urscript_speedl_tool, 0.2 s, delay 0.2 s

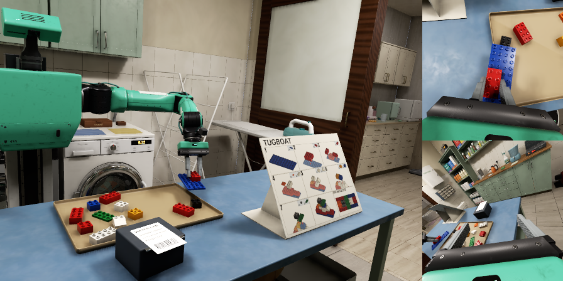R -544 203 677, 89 27 -37, -44 33 -83, 110. L -34 355 1101, 13 91 -40, -95 0 -31, 31. Base. Camera 431, 2 20 98, 100 -8 0

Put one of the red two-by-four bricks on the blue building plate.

speedl(in_tool([0.000, 0.000, 0.000, 0.00, 0.00, 0.00]), a=5) # right
rq_move(0) # right
speedl(in_tool([-0.010, -0.116, 0.001, 0.42, 0.00, -0.94]), a=5) # left
rq_move(255) # left
set_base([0.000, 0.000, 0.00])
